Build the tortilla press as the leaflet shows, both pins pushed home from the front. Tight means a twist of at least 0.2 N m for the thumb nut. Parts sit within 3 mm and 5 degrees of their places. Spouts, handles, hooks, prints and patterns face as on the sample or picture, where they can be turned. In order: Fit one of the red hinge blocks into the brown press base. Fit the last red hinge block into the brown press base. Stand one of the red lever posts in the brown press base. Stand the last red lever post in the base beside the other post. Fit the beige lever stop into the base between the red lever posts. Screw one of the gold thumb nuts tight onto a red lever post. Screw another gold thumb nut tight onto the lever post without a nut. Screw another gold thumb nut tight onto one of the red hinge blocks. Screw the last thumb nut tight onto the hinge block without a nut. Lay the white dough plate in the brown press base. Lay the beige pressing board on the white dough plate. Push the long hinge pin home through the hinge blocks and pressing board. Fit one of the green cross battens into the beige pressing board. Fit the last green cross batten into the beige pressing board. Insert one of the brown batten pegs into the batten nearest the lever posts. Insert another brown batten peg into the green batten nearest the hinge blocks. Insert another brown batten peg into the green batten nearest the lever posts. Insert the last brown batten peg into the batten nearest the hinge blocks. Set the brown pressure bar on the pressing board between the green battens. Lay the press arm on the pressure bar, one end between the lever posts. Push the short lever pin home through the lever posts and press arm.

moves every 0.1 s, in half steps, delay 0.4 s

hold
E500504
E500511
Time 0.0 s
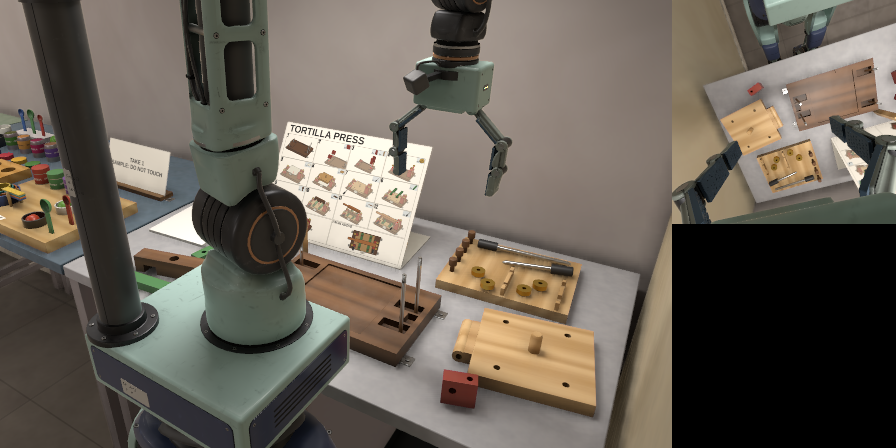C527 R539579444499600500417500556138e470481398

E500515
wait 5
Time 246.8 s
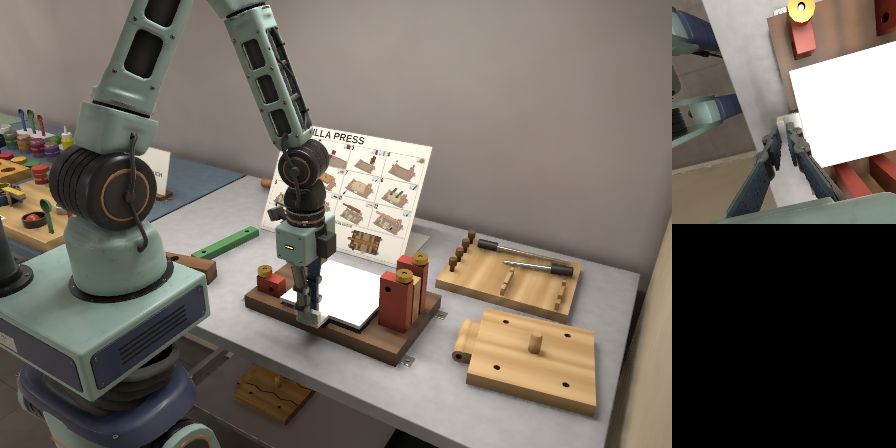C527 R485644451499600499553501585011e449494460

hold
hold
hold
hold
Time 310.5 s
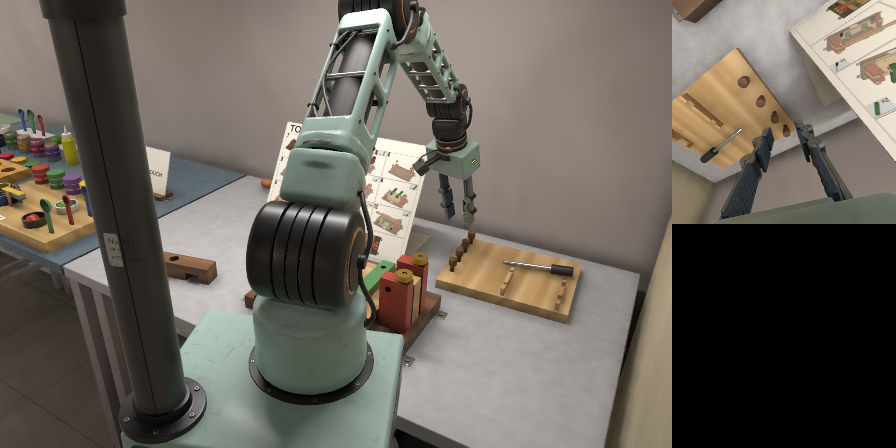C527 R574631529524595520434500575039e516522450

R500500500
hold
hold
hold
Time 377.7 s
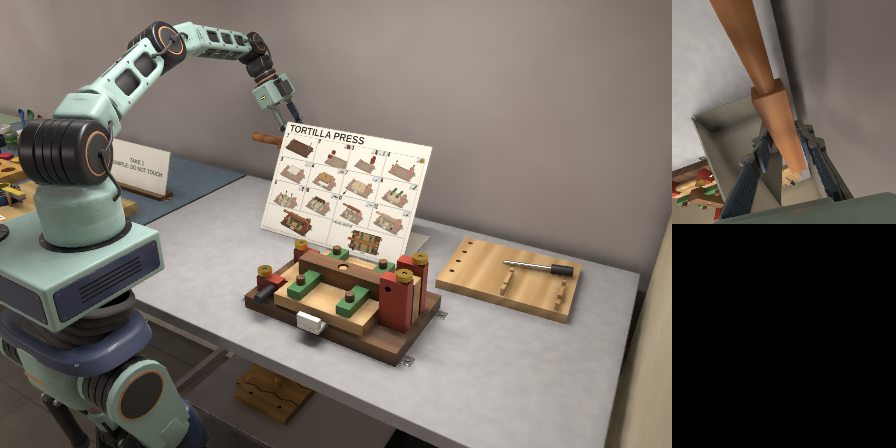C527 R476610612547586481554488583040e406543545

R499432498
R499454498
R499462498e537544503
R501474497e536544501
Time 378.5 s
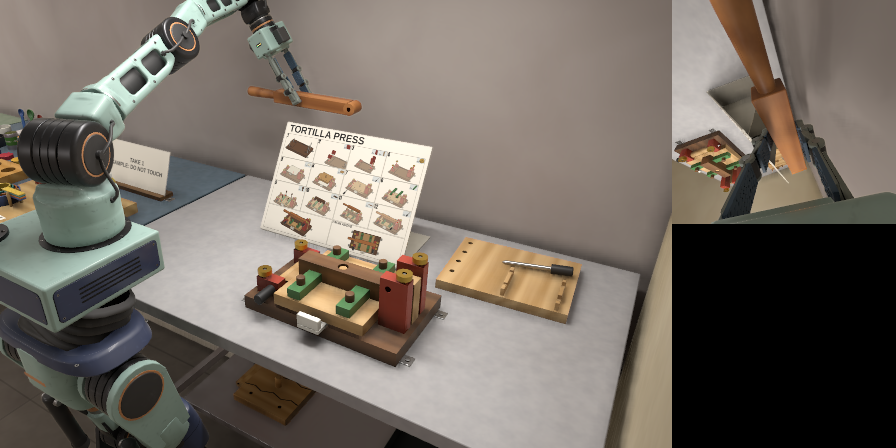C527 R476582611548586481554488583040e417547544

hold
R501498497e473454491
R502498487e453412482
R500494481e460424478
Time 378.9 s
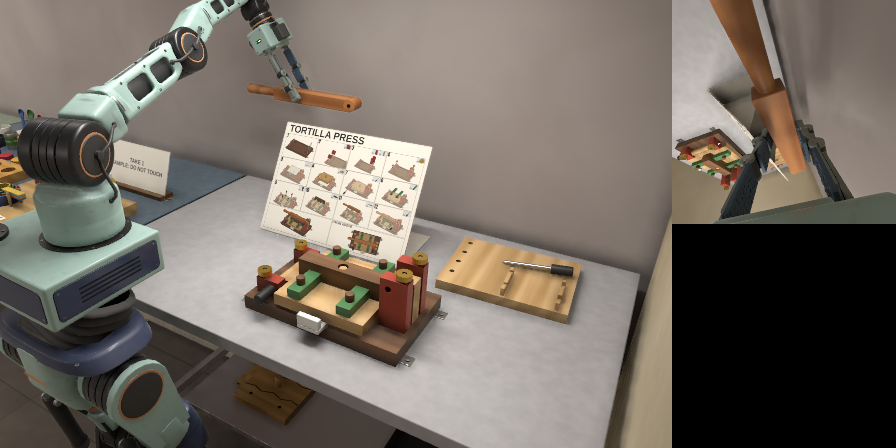C527 R476581611547586481554488583040e417547544

R501496471
R503498451
R504494427
R506492407
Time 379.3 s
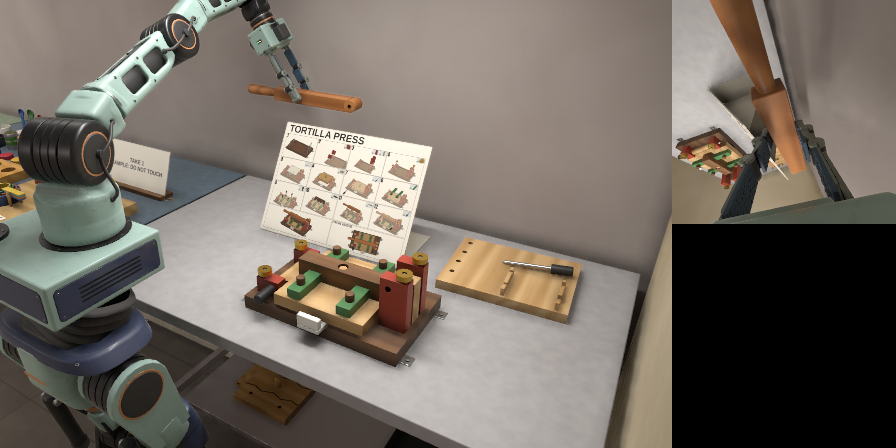C527 R476581608547586481554489583040e410535541

R507494397
R507498397
R507500394
R507502394
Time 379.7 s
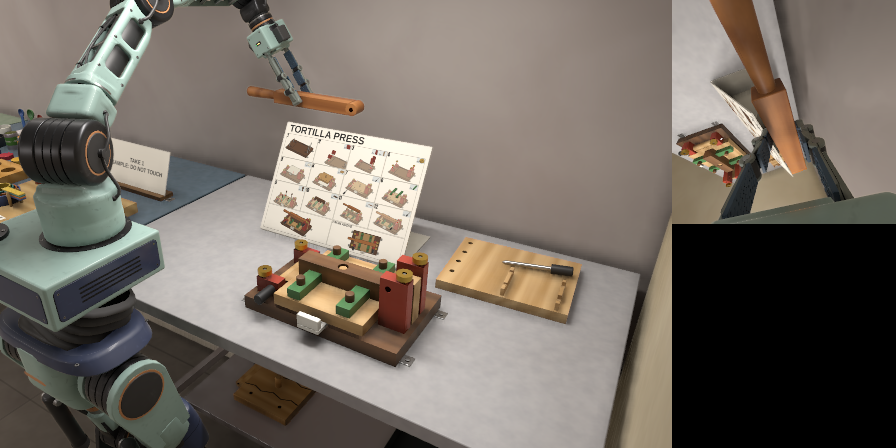C527 R477581594548586482553488584040e401514530

R510506395
R513514396
R514520397
R514522402
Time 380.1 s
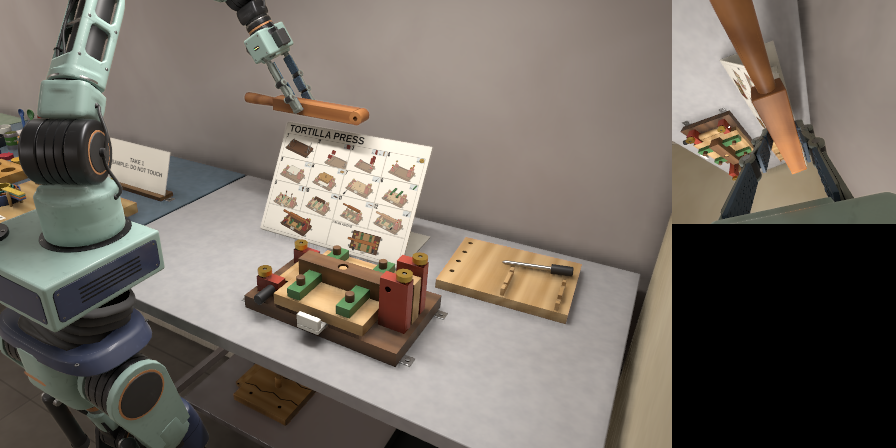C527 R479581574548586482553488584040e396498514

R516522401
R516522401
R515522399
R515522399
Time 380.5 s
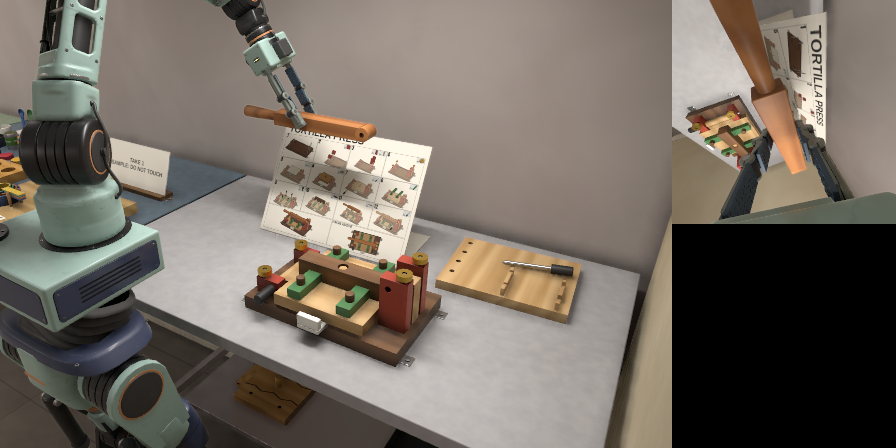C527 R481585551548586482554488584040e395490501

R516522401
R516522401
R516522401
R515524399
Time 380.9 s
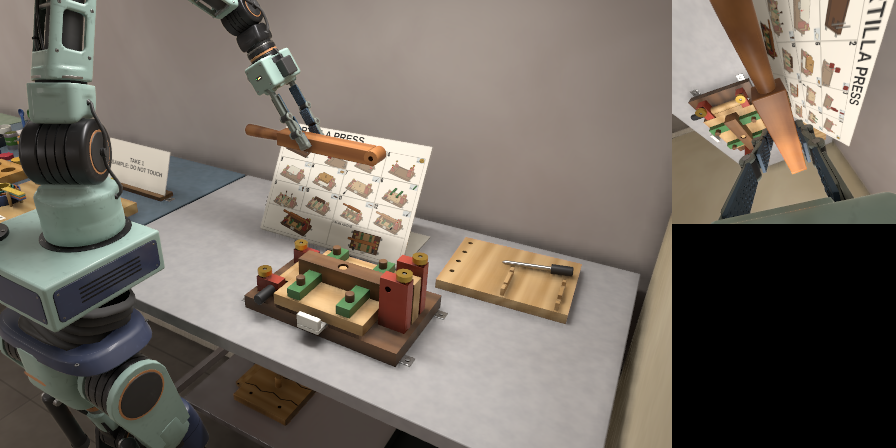C527 R485590529548586482553488584040e396485488

R514524402
R515526403499500498500
R513534414
R509548435
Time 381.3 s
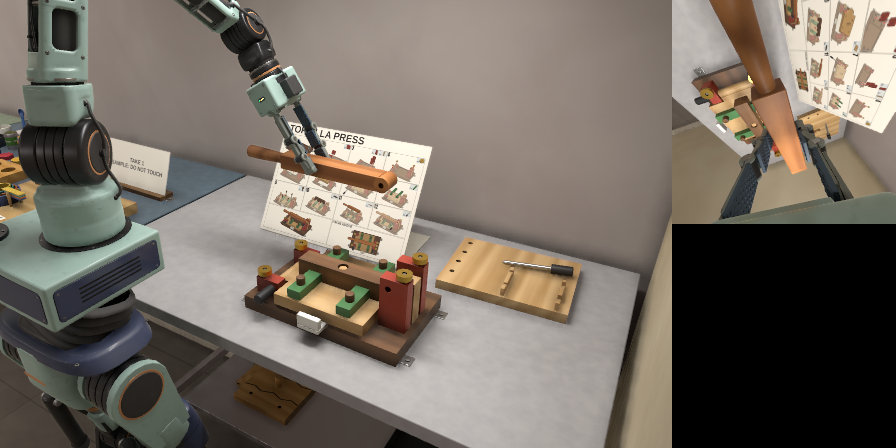C527 R488596507547586482554488584040e397483478

R508558460
R503562479
R500552493
R499538498
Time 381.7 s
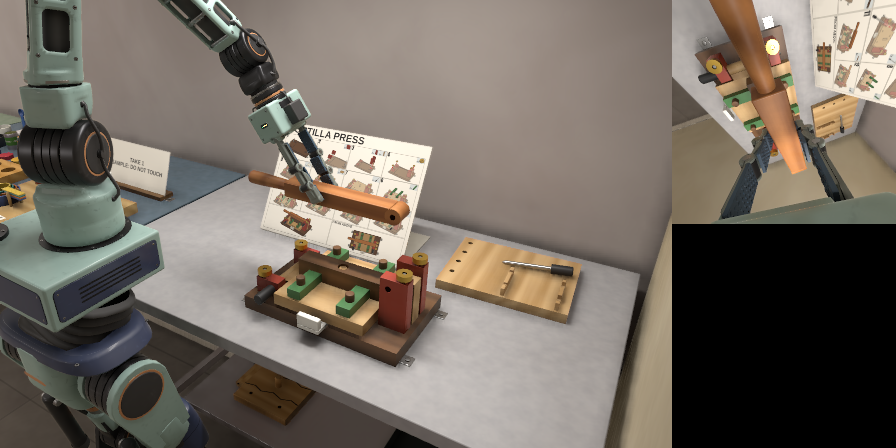C527 R491603487548586482553488584040e399483476

R500522500
hold
hold
hold
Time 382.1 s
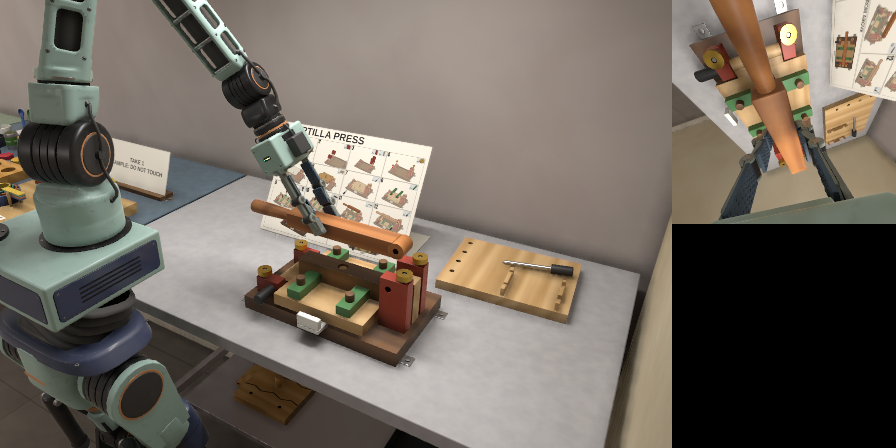C527 R492616483548586482553488584040e404487490

hold
hold
hold
hold
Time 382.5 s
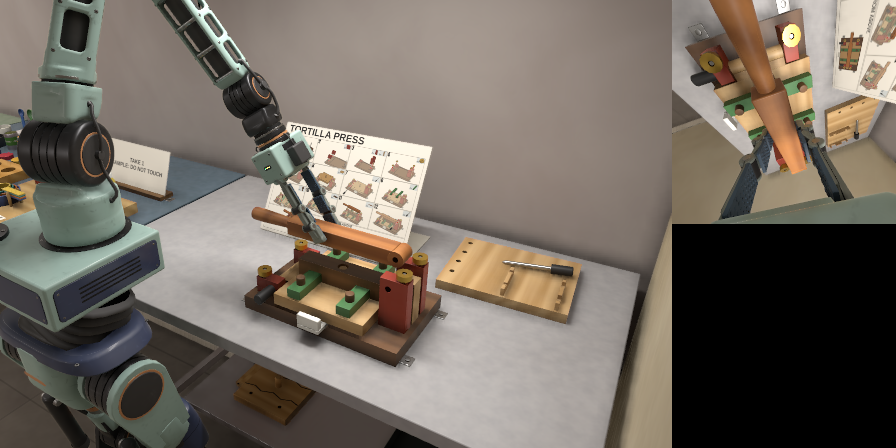C527 R492617483548586482554488584040e405488492

R500502500
R501506497498500501500
R500508496
R500508496
R499508498
R500510500
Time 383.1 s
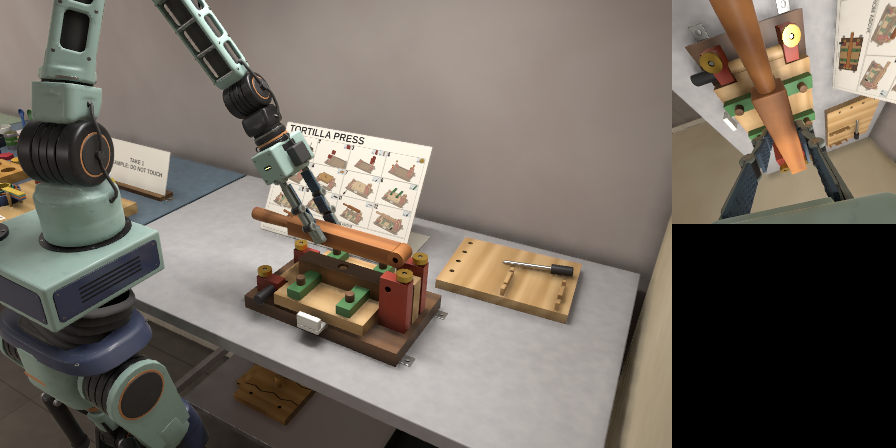C527 R492618483547586481554489584040e405488493

R500510500
R500510500
R498510501
R498510501
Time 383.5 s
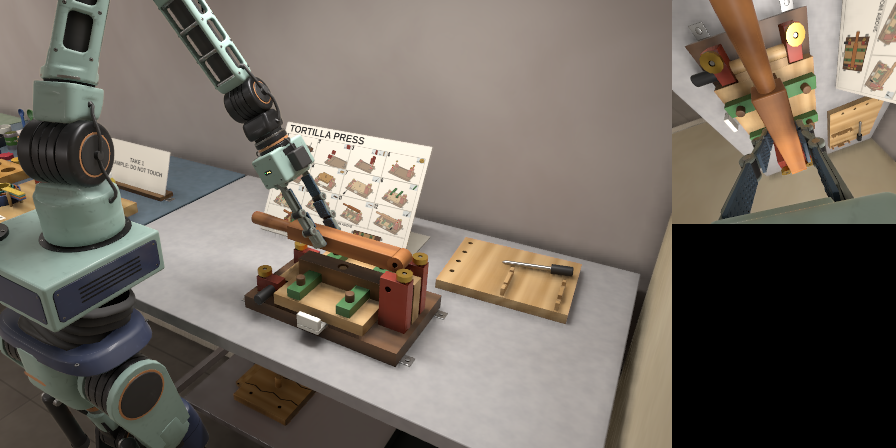C527 R492620482547586481554489584040e406489495

R500510500
R500508500
R500508500
R500510500
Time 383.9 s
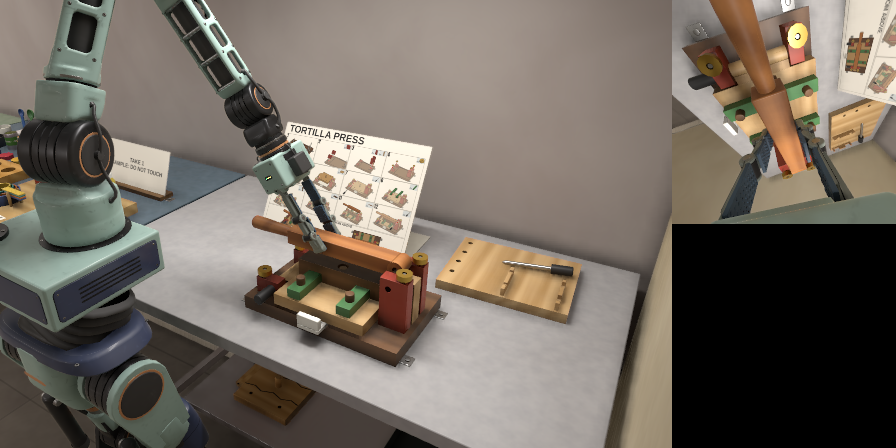C527 R492623482547586481554489584040e407491499

R500510500
R500510500
R500510500
R500510500
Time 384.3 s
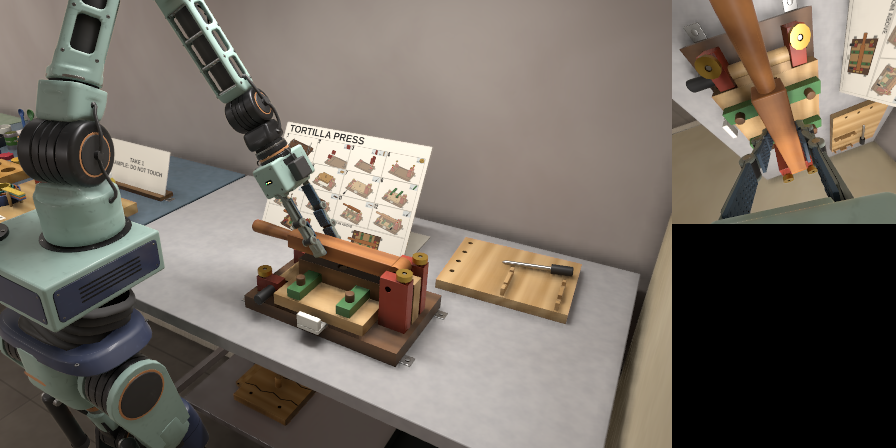C527 R492626482547586481554489584040e409493502

R498508501
R498508501
R500508500
hold
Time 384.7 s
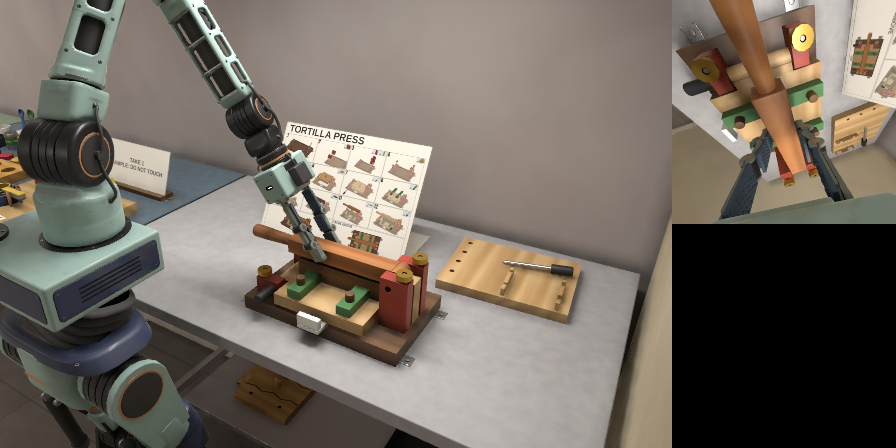C527 R492628482547586481554489584040e410495506

R500498500
hold
hold
hold
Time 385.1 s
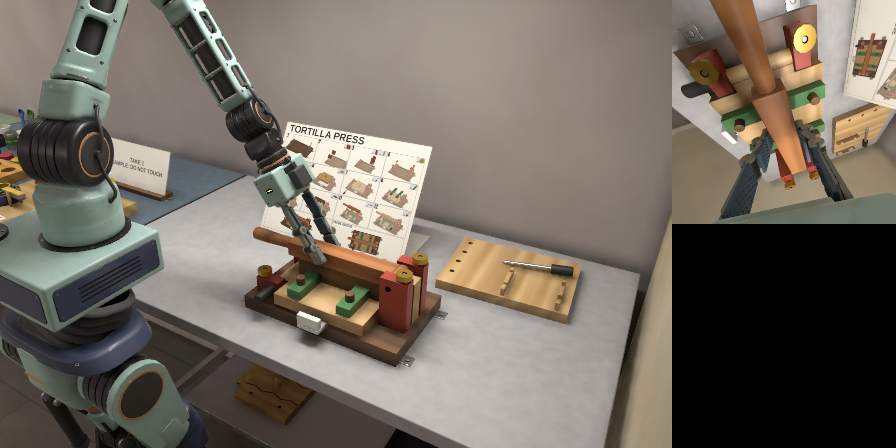C527 R492629482547586481554489584040e410496507

hold
hold
R500500500500500500515
hold
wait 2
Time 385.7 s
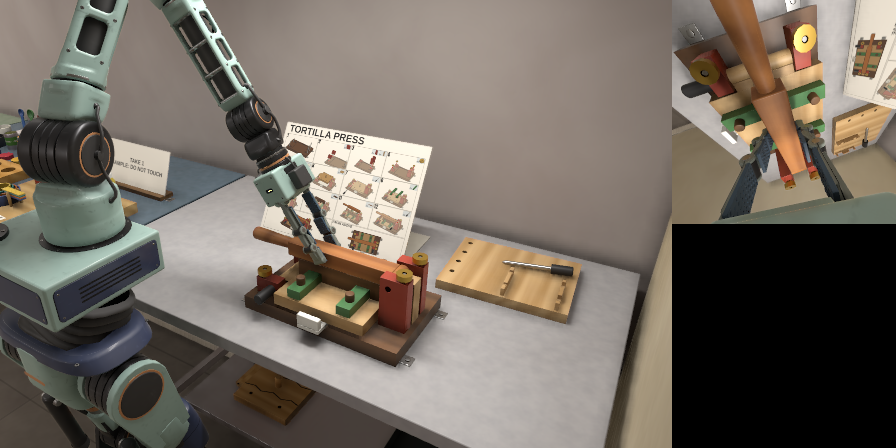C527 R492629482547586481554489584040e410496507

hold
hold
R500486500
R501468502
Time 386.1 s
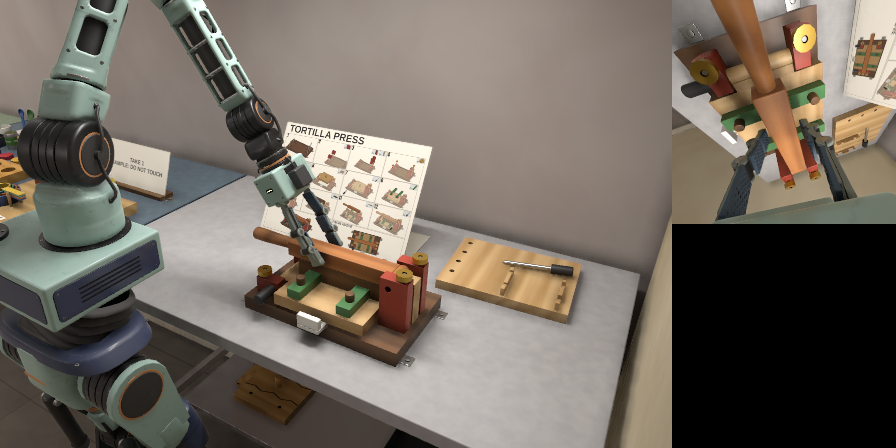C527 R492629482547586481554489584055e410496507

R506448513
R514440529
R525458555
R536488577
R541508588
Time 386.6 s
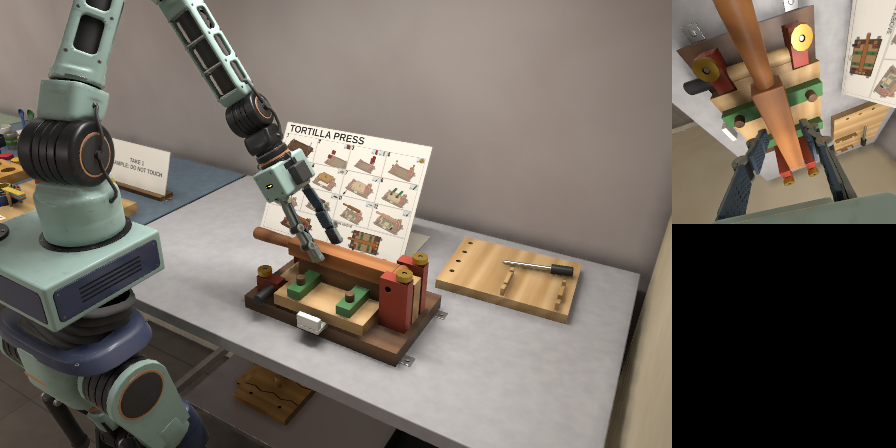C527 R492622484547586481554489584055e407491499

R542516590
R538518584
R534516578
R525512560
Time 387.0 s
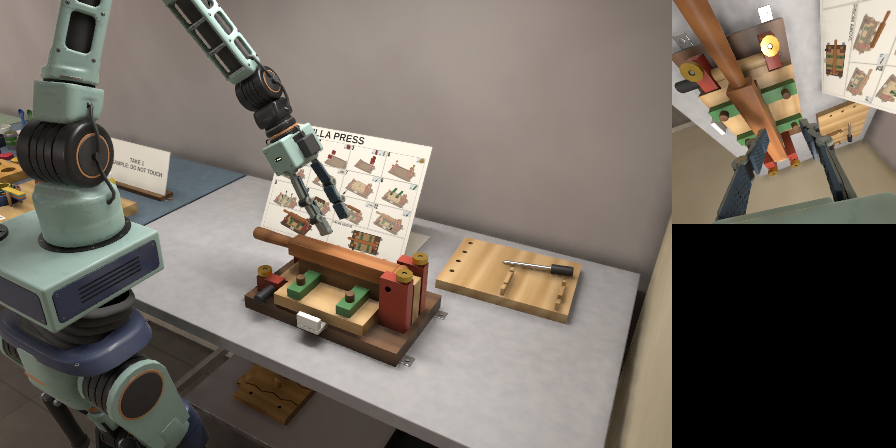C527 R498617496547586481554489584055e410491498

R518508536
R509504518
hold
hold
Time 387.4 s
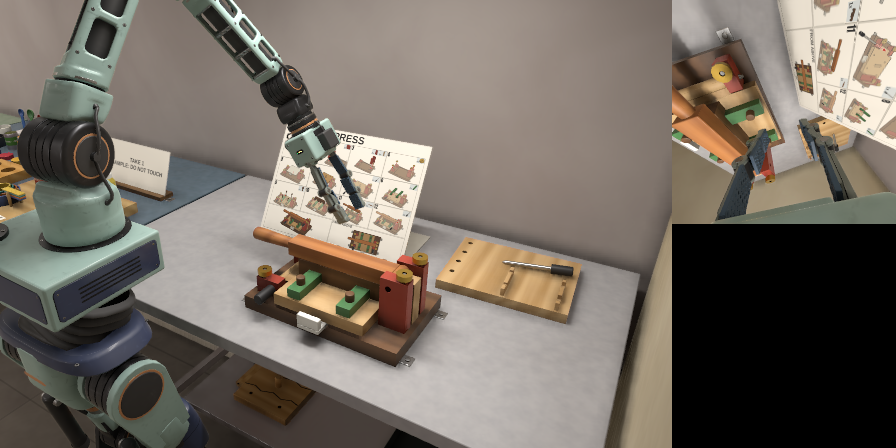C527 R506621514547586480554490584055e416498508

hold
hold
hold
hold
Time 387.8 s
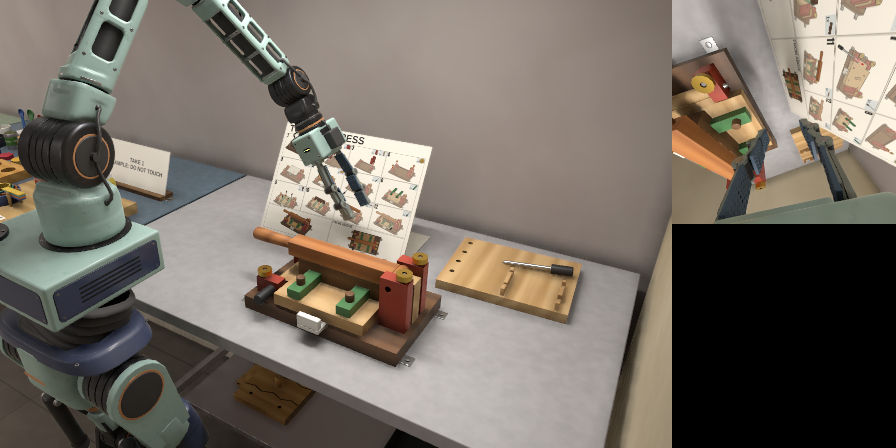C527 R508622517547586480554489584055e416499509

B500497500
B500494500
R502500499 B500490500
B500487500
B500484500
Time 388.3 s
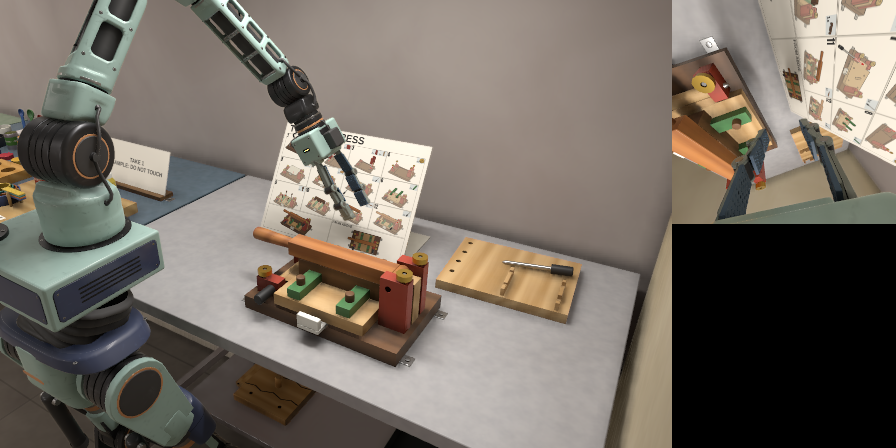C527 R508621517547586481554489584055e417499509

B500482499
B500480499
B499477500
B499474500
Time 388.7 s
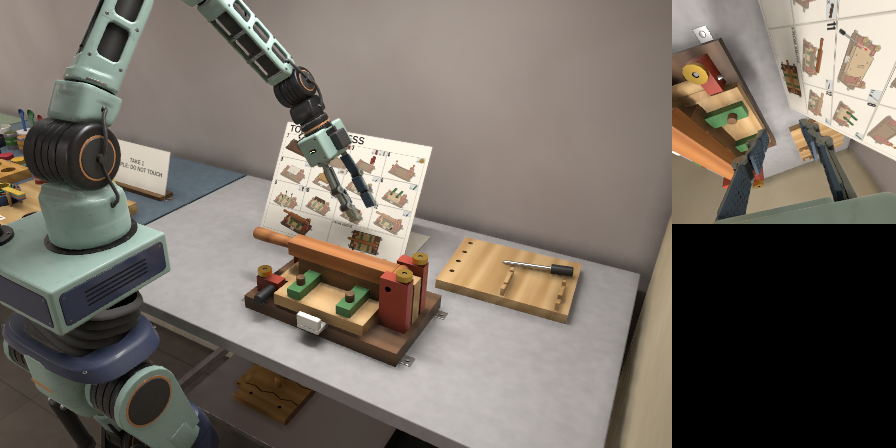C527 R514621514547586481554489584055e421499506

B500472499
B500469499
B500467500
B500466500
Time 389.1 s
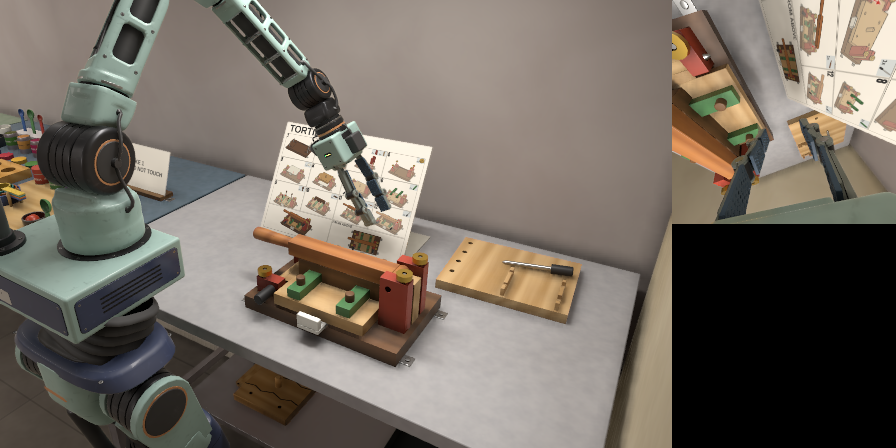C527 R521621508547586481554489584055e430499500

B499465499
B499464499
B500463499
B500461499
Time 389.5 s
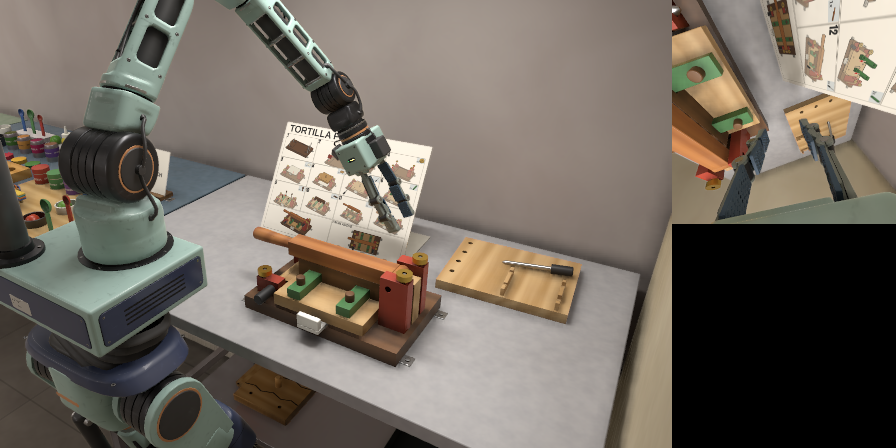C527 R535621500547586481554489584055e442499493

B500461500
B499462500
B499461499
B500461499
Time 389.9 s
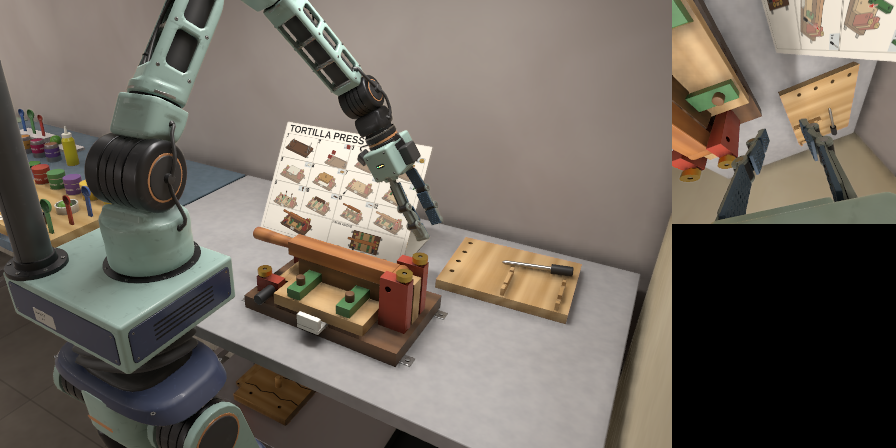C527 R548621491547586480554489583055e456499484

B500462499
B500463499
B499464500
B499466500
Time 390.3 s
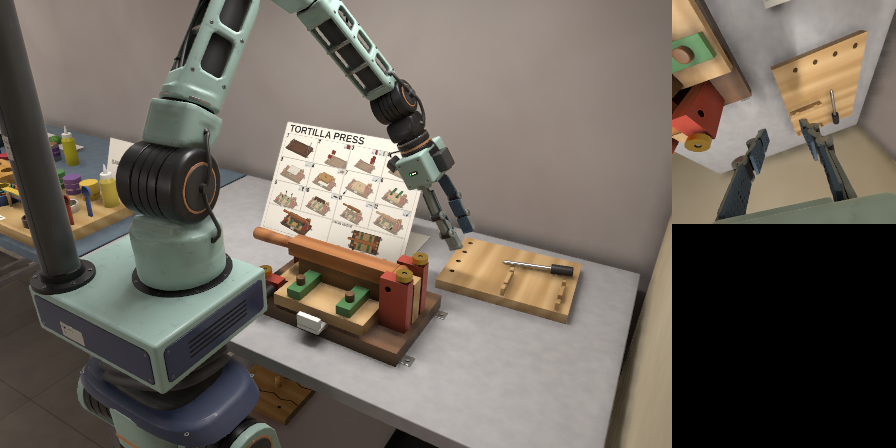C527 R564621481547586480554489583055e470499474

B500468499
B500469499
B500471500
B500473500
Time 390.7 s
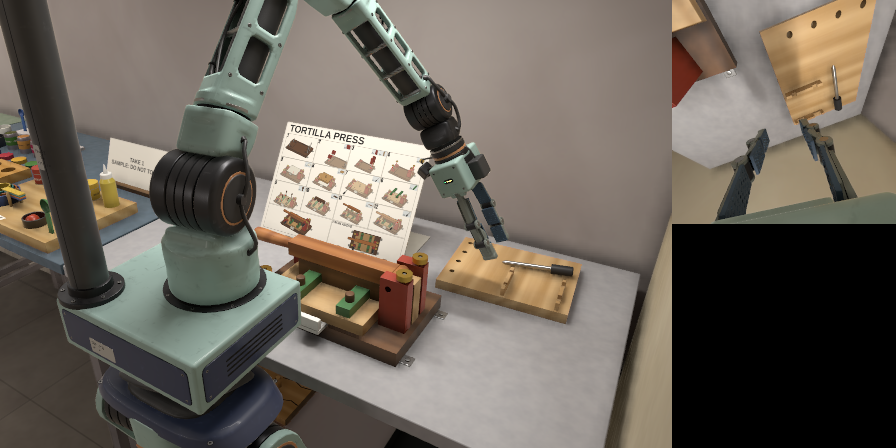C527 R575622473547586480554489583055e484499465

B500476499
B499478499
B499481500
B500484500
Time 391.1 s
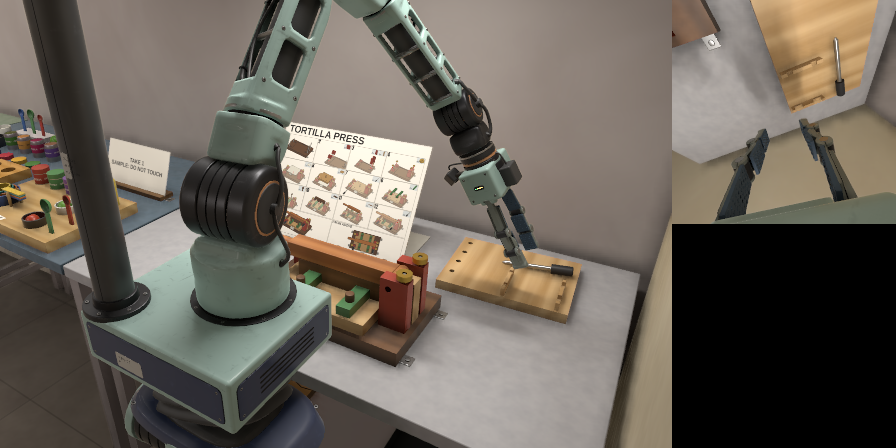C527 R586621466547586480555489583055e495499458

B500487500
B500490500
B500493500
hold
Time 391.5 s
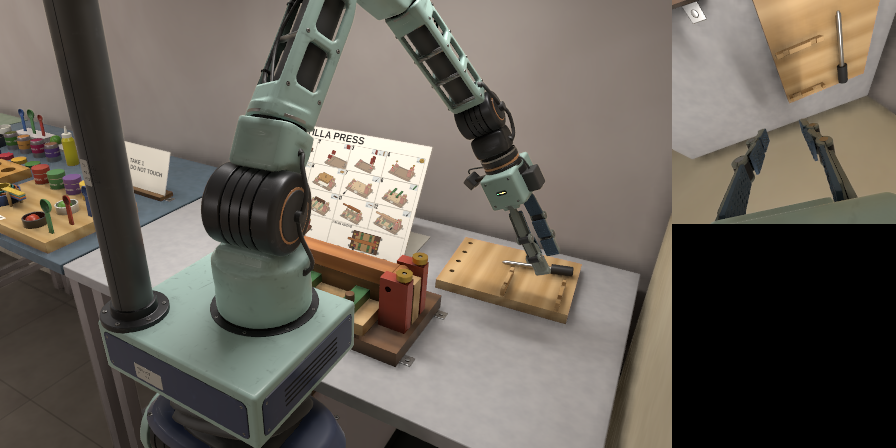C527 R594621460547586480555489583055e502499454

hold
hold
R504502507501484502488
R509506513502468506500
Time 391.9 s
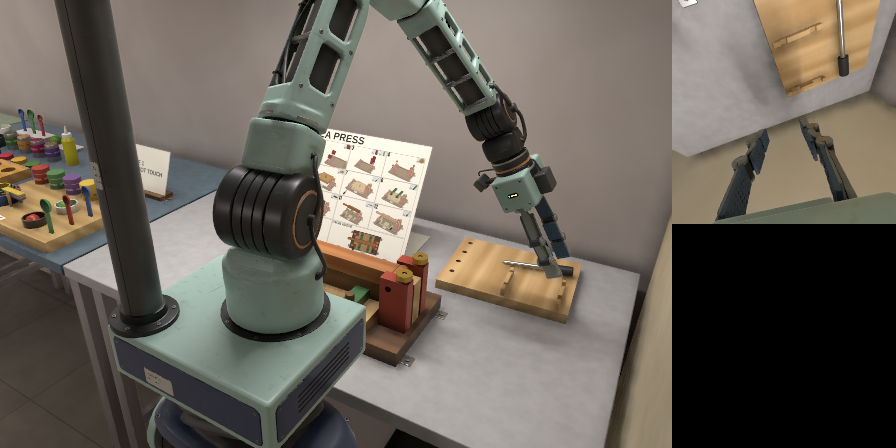C527 R597622459547586480555489583055e505499452

R512508519502452511500
R515510524503440512500
R517510527502434511500
R517510527500434512500e565500420
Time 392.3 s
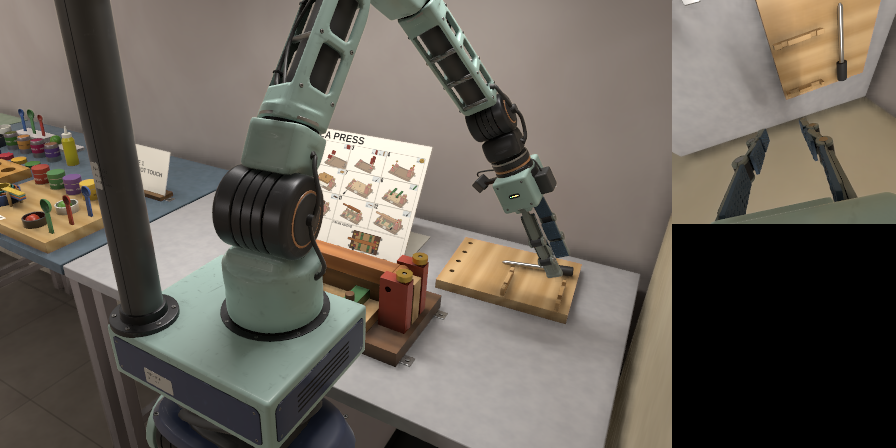C527 R597622461547587486545490589047e507498449

R516508528499434513500e567510419
R518510529498432511500
R517510527496432509500
R514510526495432510500
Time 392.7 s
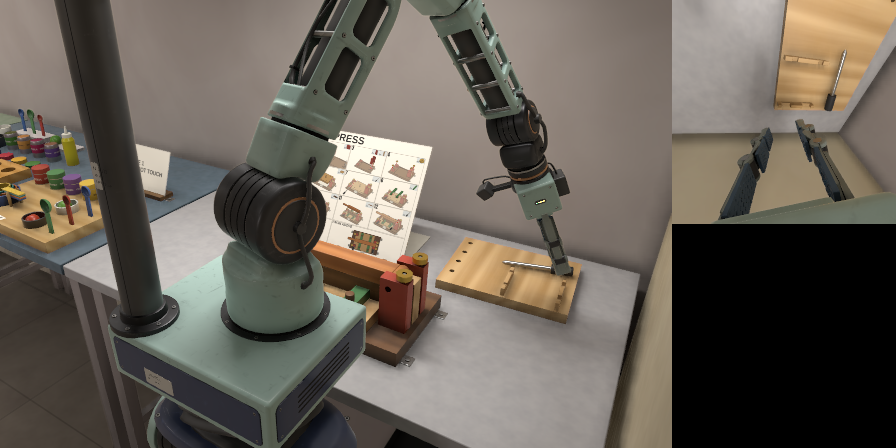C527 R600625467540591508500492600043e519497433

R516510528493430512500
R517510527494432509500
R516512528492432505500
R514512526489434505500
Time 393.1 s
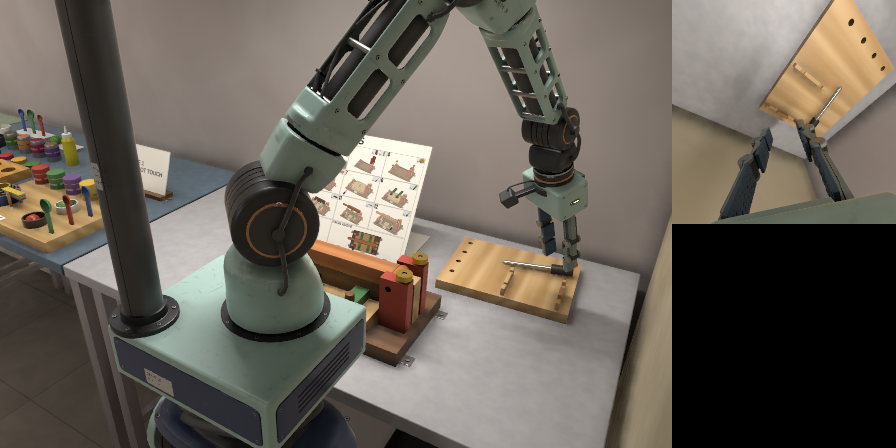C527 R604627473522595522446493584043e534503417

R514512526489432505500
R516512525489432502500
R515510524490434499500
R514510526489434498500
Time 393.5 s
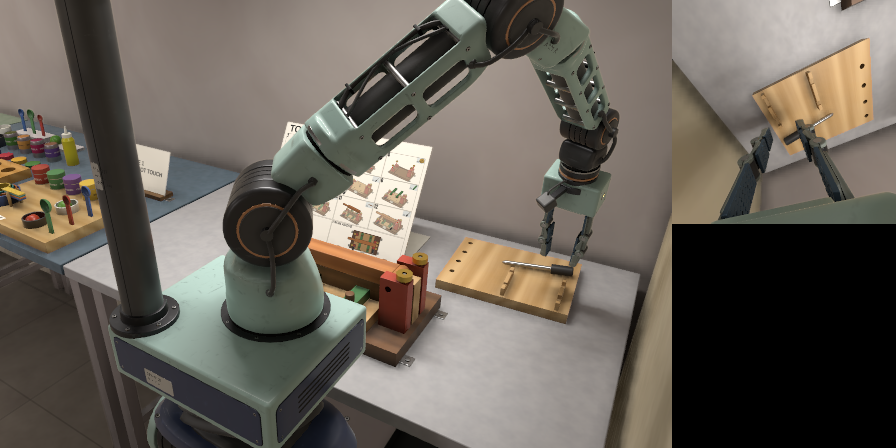C527 R608629479505597522412494547043e547515412

R516512528488432496500
R516512525488434496500
R516510525490434495500
R516510525490434492500
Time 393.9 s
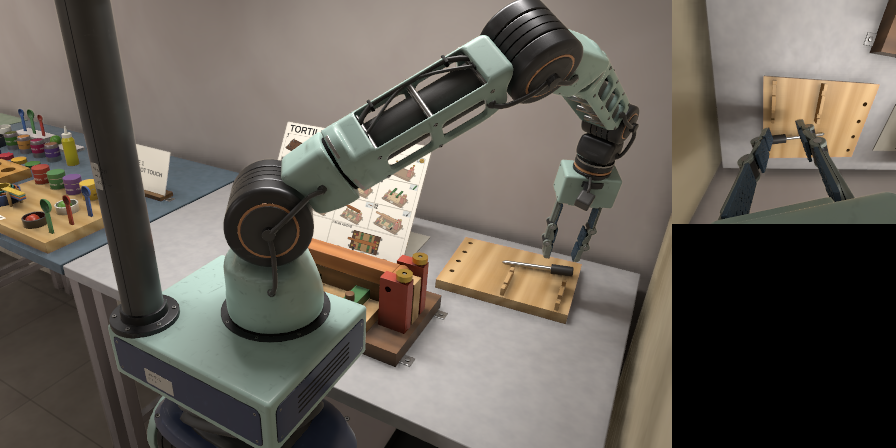C527 R612631485495599514400495498043e556528417

R516510525491434489500
R517510527491432489500e502538537
R519510526494432490500e501532531
R518510524495436489500e497518525
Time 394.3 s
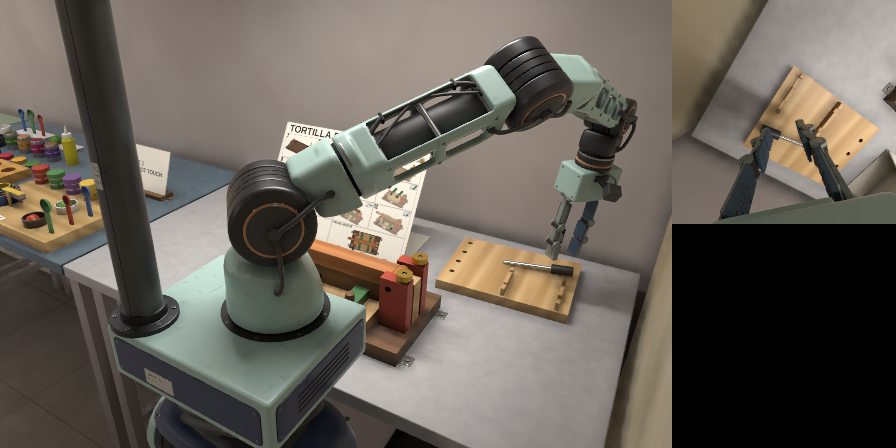C527 R615633490494600504411497455043e558539428

R513508520496448490500
R510506515498462494500
R505502508500480496500
R502500503501494497500
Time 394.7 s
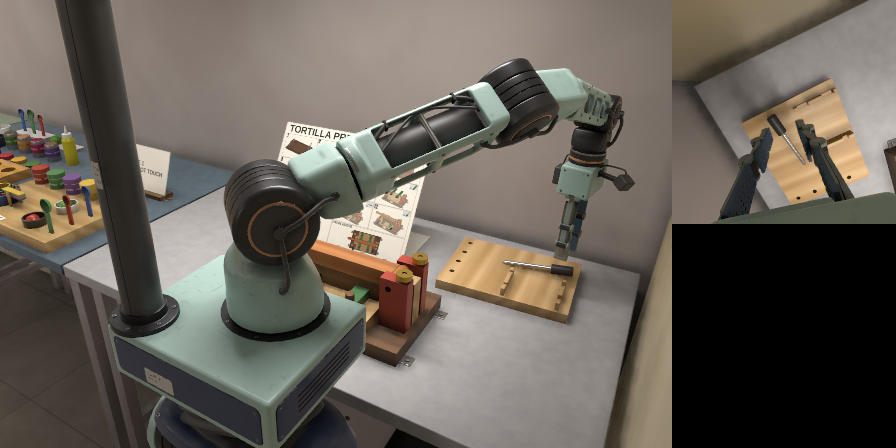C527 R619635496502600497448499415043e558546436

hold
hold
hold
hold
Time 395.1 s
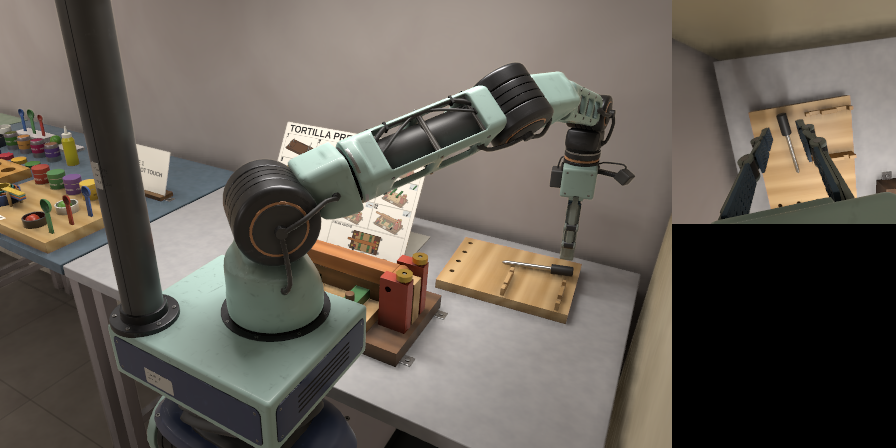C527 R620636497505600497460499408043e558547437

hold
R502498499
hold
hold
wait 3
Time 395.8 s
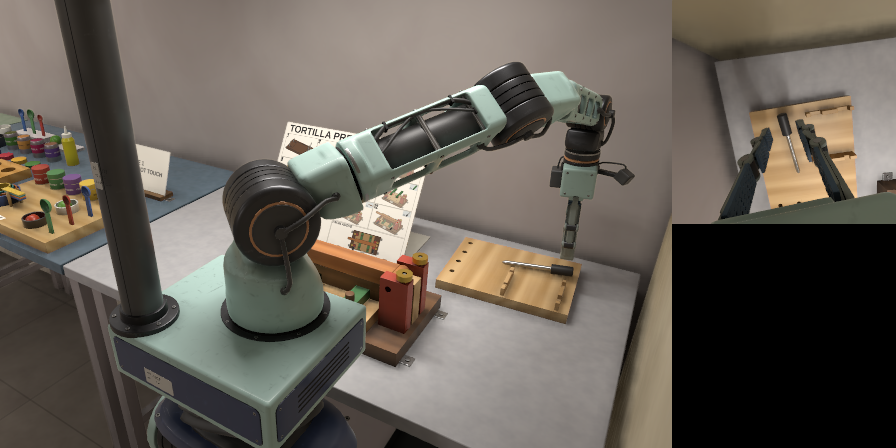C527 R620636497505600497460500409043e558547437

hold
R498516501
R498534501500498500500
R498546501
R499548498
R500544500
R500536500
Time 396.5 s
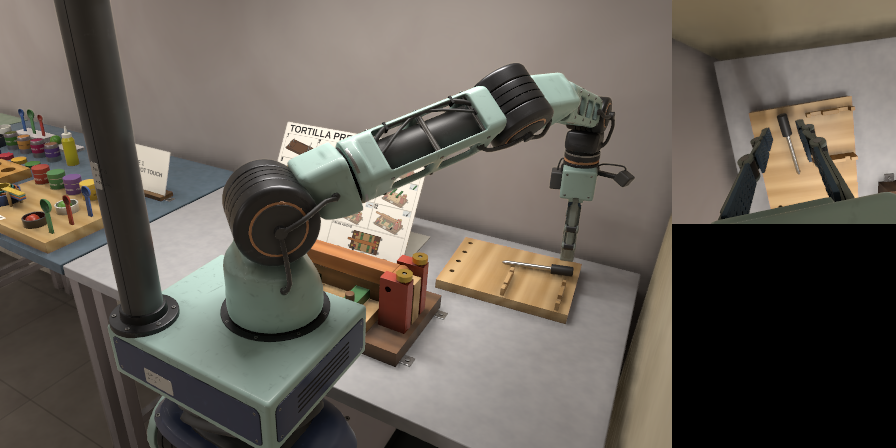C527 R620641497505600497460500408043e558548437

R500520500
hold
hold
hold
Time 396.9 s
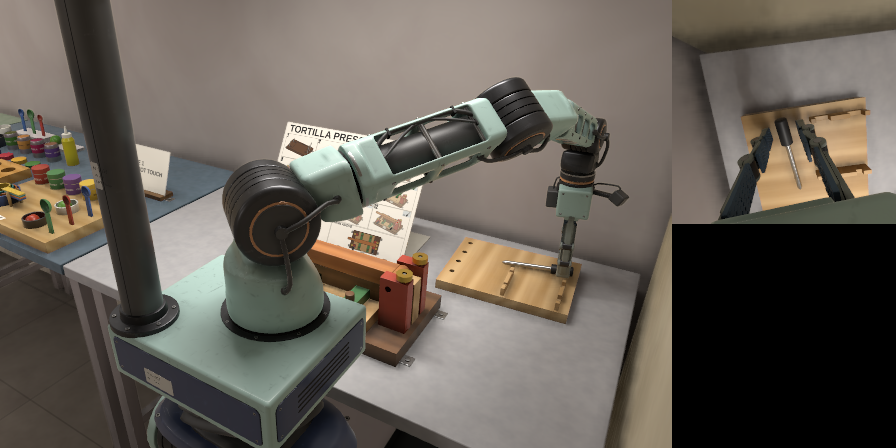C527 R620649497505600497460499408043e559553438

R500500500500500500460
R500500500500500500460
R500500500500500500460
R500500500500500500462
hold
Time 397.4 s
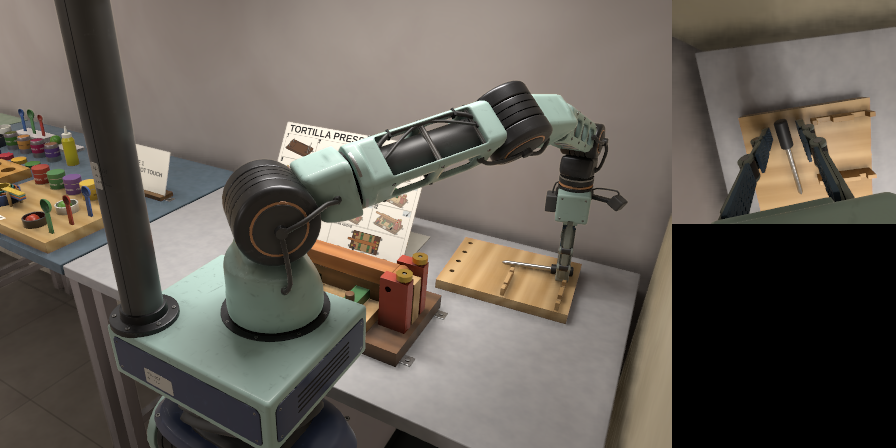C527 R620649497505600497460500408043e559553438

hold
hold
hold
R500488500
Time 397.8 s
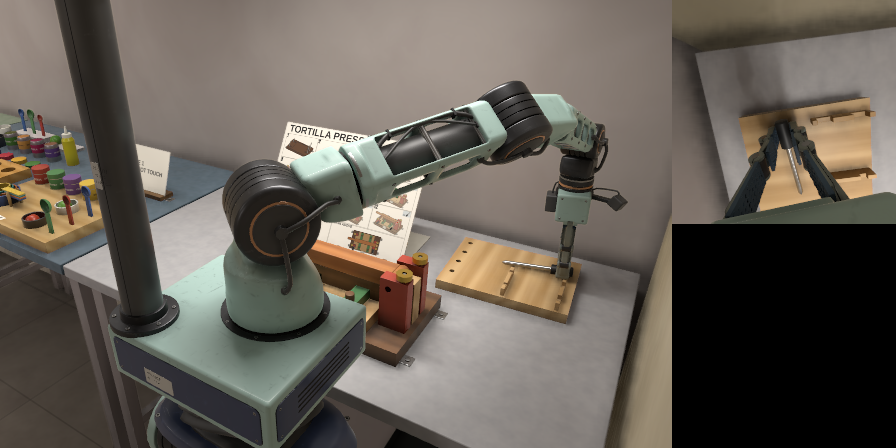C527 R620649497505600497460500408020e559553438

R497474499
R485458491
R473448480
R464442473
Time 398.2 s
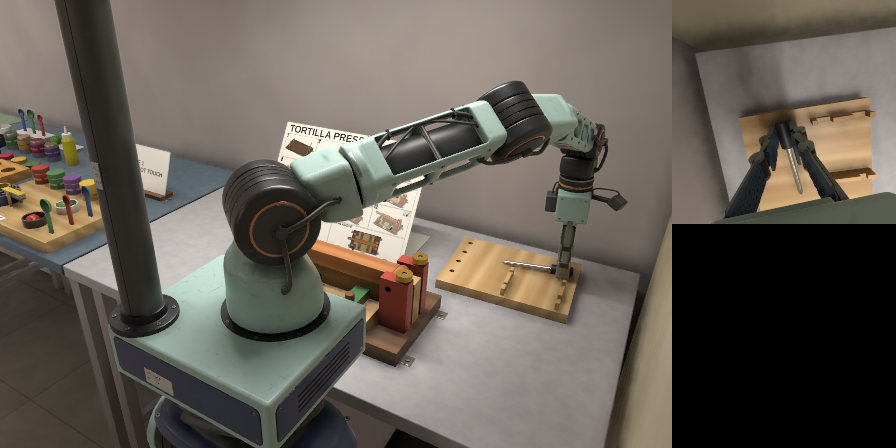C527 R620649497505600497460500408020e559553438

R461448473e490438459
R467462478e493458467
R479476485
R491490494
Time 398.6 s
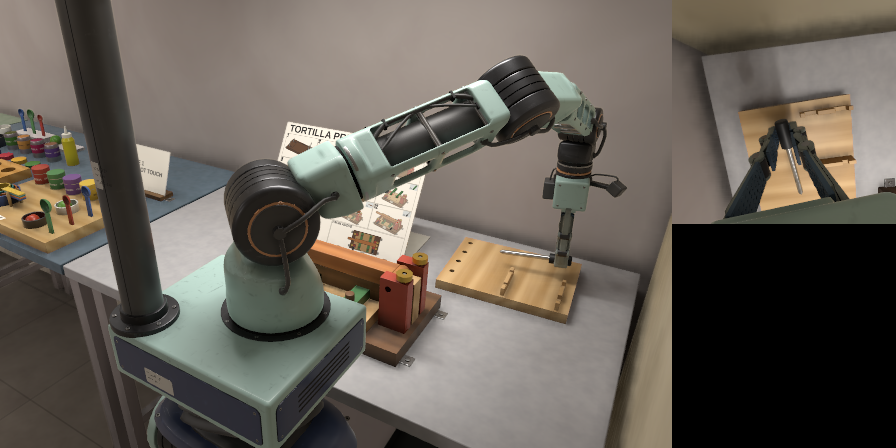C527 R614637493506600498460500408020e558540431

hold
R500500500
hold
hold
